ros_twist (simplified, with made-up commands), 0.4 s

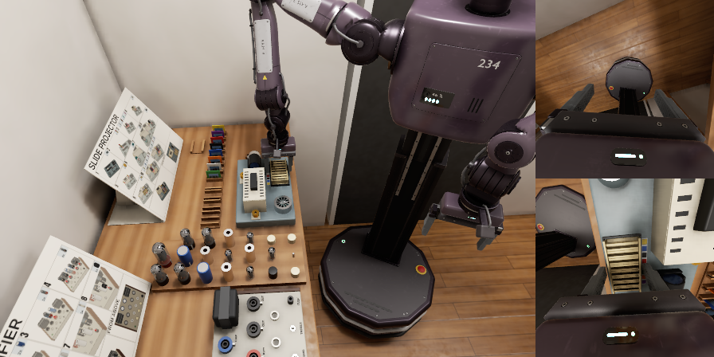R 147 -433 71, 0 0 -100, 48 -88 0, 67. L 305 97 197, 0 0 -100, 8 -100 0, 110. Base. Camera 866 -84 864, -60 -33 -73, -44 90 -4

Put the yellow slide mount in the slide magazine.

right_twist: {linear: {x: -0.034, y: -0.083, z: 0.106}, angular: {x: 0.00, y: 0.00, z: 0.00}}
right_gripper: {position: 0.067}
left_twist: {linear: {x: 0.000, y: 0.001, z: 0.000}, angular: {x: 0.00, y: 0.00, z: 0.00}}
left_gripper: {position: 0.110}
cmd_vel: {linear: {x: 0.000, y: 0.000}, angular: {z: 0.000}}
